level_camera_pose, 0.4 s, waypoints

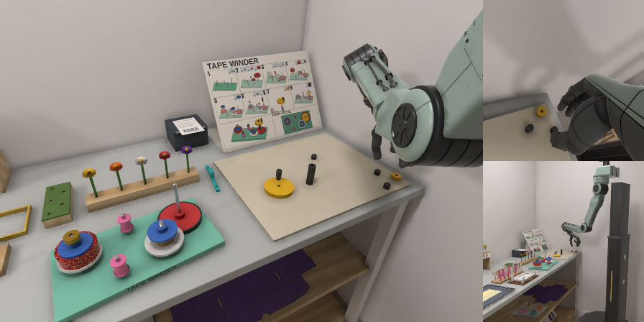R 398 389 627, 0 100 0, 90 0 -43, 42, tips 20 25 148, 31 87 150, 8 87 150, -14 48 80. Base. Camera 483, 0 54 84, 100 0 0
R599597407500600500590500457042t500500500i500500500m500500500r500500500 B500500500

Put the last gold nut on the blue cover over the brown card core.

R610601411500600500582500443042m500499499
